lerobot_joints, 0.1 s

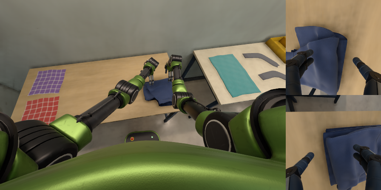R joints 7 29 61 7 -64 165, 658 -292 922, -22 -2 -98, -97 -10 22, 100, tips 0 -59 145, 12 58 147, -12 59 146. L joints -32 47 30 -19 -57 -134, 629 -114 923, -23 -2 -97, 97 9 -23, 100, tips 0 59 145, 12 -58 147, -12 -58 146. Torso joints 757. Base. Camera 96 -6 1740, 42 -3 -91, -8 -100 0
{"right_j1.pos": 7.3, "right_j2.pos": 29.3, "right_j3.pos": 61.4, "right_j4.pos": 6.6, "right_j5.pos": -64.0, "right_j6.pos": 165.4, "right_grip.pos": 79, "right_thumb_x.pos": 0.0, "right_thumb_y.pos": -59.0, "right_thumb_z.pos": 145.2, "right_index_x.pos": 11.5, "right_index_y.pos": 58.0, "right_index_z.pos": 146.9, "right_middle_x.pos": -11.5, "right_middle_y.pos": 58.6, "right_middle_z.pos": 146.1, "left_j1.pos": -32.4, "left_j2.pos": 47.1, "left_j3.pos": 30.0, "left_j4.pos": -19.3, "left_j5.pos": -56.7, "left_j6.pos": -134.4, "left_grip.pos": 80, "left_thumb_x.pos": 0.0, "left_thumb_y.pos": 59.3, "left_thumb_z.pos": 145.3, "left_index_x.pos": 11.5, "left_index_y.pos": -58.3, "left_index_z.pos": 146.7, "left_middle_x.pos": -11.5, "left_middle_y.pos": -58.2, "left_middle_z.pos": 146.3, "t1.pos": 757.0, "forward.pos": 0.0, "left.pos": 0.0, "turn_left.pos": 0.0}

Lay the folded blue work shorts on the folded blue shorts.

{"right_j1.pos": 7.3, "right_j2.pos": 29.2, "right_j3.pos": 64.0, "right_j4.pos": 6.4, "right_j5.pos": -66.6, "right_j6.pos": 165.8, "right_grip.pos": 80, "right_thumb_x.pos": 0.0, "right_thumb_y.pos": -58.7, "right_thumb_z.pos": 145.3, "right_index_x.pos": 11.5, "right_index_y.pos": 57.8, "right_index_z.pos": 146.5, "right_middle_x.pos": -11.5, "right_middle_y.pos": 58.9, "right_middle_z.pos": 145.6, "left_j1.pos": -32.5, "left_j2.pos": 45.3, "left_j3.pos": 35.9, "left_j4.pos": -18.4, "left_j5.pos": -60.8, "left_j6.pos": -136.0, "left_grip.pos": 80, "left_thumb_x.pos": 0.0, "left_thumb_y.pos": 59.3, "left_thumb_z.pos": 146.0, "left_index_x.pos": 11.5, "left_index_y.pos": -58.7, "left_index_z.pos": 146.1, "left_middle_x.pos": -11.5, "left_middle_y.pos": -57.9, "left_middle_z.pos": 146.3, "t1.pos": 757.0, "forward.pos": 0.0, "left.pos": 0.0, "turn_left.pos": 0.0}
